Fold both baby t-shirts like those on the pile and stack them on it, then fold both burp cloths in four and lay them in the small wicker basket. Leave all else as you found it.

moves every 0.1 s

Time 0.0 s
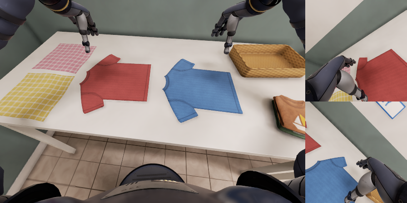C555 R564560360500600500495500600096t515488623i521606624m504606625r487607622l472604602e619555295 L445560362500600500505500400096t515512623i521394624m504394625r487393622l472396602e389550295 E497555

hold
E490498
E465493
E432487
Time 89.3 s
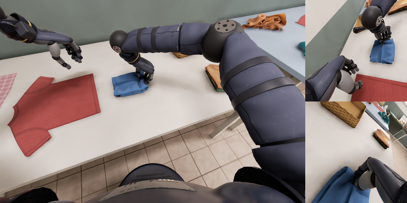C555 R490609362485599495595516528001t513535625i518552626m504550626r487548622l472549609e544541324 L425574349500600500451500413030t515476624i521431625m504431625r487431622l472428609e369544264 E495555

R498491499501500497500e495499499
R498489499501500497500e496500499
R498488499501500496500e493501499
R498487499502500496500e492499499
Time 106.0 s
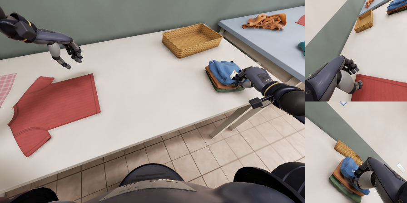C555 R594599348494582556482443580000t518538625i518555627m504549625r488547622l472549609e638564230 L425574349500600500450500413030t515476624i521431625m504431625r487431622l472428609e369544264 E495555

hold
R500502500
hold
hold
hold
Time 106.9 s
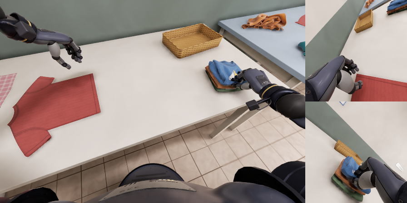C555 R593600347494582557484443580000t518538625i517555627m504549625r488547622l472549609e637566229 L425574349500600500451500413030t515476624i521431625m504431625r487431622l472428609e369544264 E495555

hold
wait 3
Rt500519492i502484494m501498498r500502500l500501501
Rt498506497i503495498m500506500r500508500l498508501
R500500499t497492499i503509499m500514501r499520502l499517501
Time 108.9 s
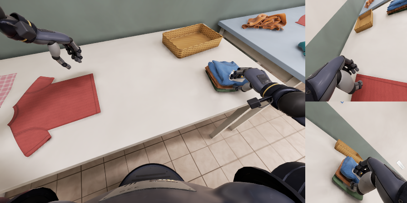C555 R593599346494584554485445582029t515525624i521569625m504569625r487569622l472571609e638564229 L425574349500600500450500413030t515476624i521431625m504431625r487431622l472428609e369544264 E495555

R501497498498501500500
R501494495496502500500
R501491493494502500500
R501489492493502500500
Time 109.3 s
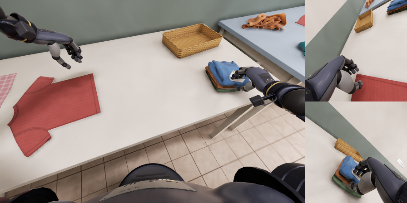C555 R593596344495587550487450586029t515525624i521569625m504569625r487569622l472571609e638562229 L425574349500600500451500413030t515476624i521431625m504431625r487431622l472428609e369544264 E495555

R502487493492502500500
R502485495491502500500
R501483498491503500500
R501481501491503499500
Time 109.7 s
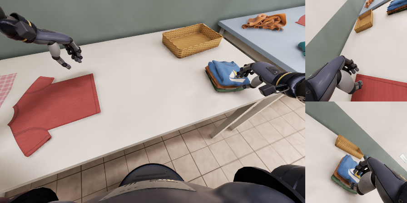C555 R594590341496592538491462592029t515525624i521569625m504569625r487569622l472571609e639558231 L425574349500600500451500413030t515476624i521431625m504431625r487431622l472428609e369544264 E495555

R502480504490503499500
R504479505490503499500
R506478506490503499500
R506478506491503500500
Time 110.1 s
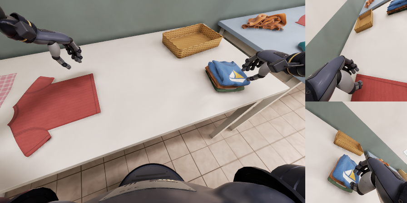C555 R596581343499597524495476597029t515525624i521569625m504569625r487569622l472571609e640554240 L425574349500600500450500413030t515476624i521431625m504431625r487431622l472428609e369544264 E495555

R507479506492503500500
R508480507492502499500
R508482507493502499500
R507484507495502500500
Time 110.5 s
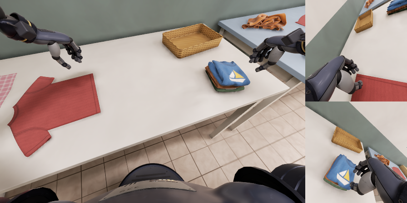C555 R599572345500599512498488599029t515525624i521569625m504569625r487569622l472571609e640551249 L425574349500600500451500413030t515476624i521431625m504431625r487431622l472428609e369544264 E495555

R507486506496501500500
R506489505497501500500
R503494503498501500500
hold
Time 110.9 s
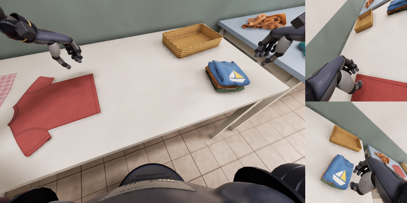C555 R601568347500600507500493600029t515525624i521569625m504569625r487569622l472571609e639549253 L425574349500600500451500413030t515476624i521431625m504431625r487431622l472428609e369544264 E495555

hold
hold
R500499499 L500498500
R500493500e500493499 L500492500e500494500
R500485500e500484500 L500485500e500486500
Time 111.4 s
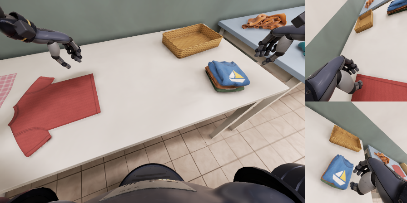C555 R601567347500600507500493600029t515525624i521569625m504569625r487569622l472571609e639549253 L425574349500600500451500413030t515476624i521431625m504431625r487431622l472428609e369544264 E495555

R500478500e500479500 L500479500e500480500
R500474499e500478502 L500474500e500478500
R500476500e500479501 L500476500e500479500
R500479500e500480500 L500479500e500480500
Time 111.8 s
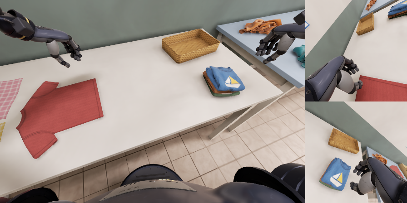C555 R601566347500600507500493600029t515525624i521569625m504569625r487569622l472571609e639548254 L425572349500600500451500413030t515476624i521431625m504431625r487431622l472428609e369544265 E495555

R500481500e500480500 L500481500e500481499
R500480500e500480500 L500480499e500480499
R500480500e500480500 L500480499e500480499
R500481500e500480500 L500480500e500481499
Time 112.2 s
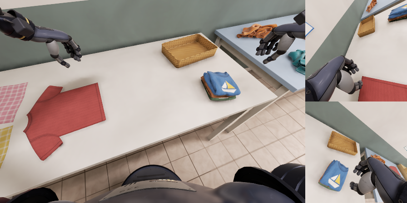C555 R602566347500600507500493600029t515525624i521569625m504569625r487569622l472571609e639548254 L425572349500600500450500413030t515476624i521431625m504431625r487431622l472428609e369544264 E495555

R500485500e500481498 L500485500e499482499
R500492500e500487498 L500493500e499488498
hold
hold
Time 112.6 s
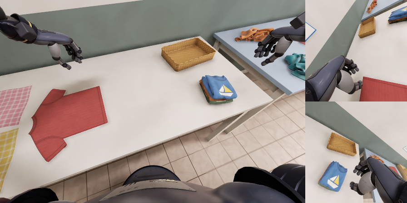C555 R601568347500600507500493600029t515525624i521569625m504569625r487569622l472571609e639549253 L425575349500600500450500413030t515476624i521431625m504431625r487431622l472428609e369544264 E495555

hold
hold
hold
L500499500 B501500504
